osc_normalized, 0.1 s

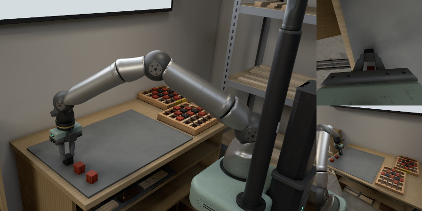R 578 378 848, 0 0 -100, 0 -100 0, 30. Camera -338 930 1530, 60 -69 -40, -74 -67 6

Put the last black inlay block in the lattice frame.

[-0.001, -0.012, 0.079, 0.000, 0.000, 0.000, 0.64]
